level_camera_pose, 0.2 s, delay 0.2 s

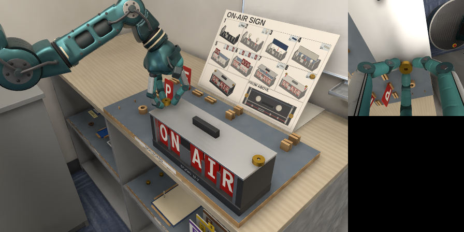R -46 401 659, -1 100 -1, -99 -1 13, 27, tips 0 -21 152, 19 11 151, -19 11 152. Base. Camera 555, -3 57 82, 100 6 0
R489600415499600499401499513027t500500500i500500500m500500500 B500500500

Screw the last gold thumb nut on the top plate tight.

R489600415500600500404500472030t500499500i501501501m499501500
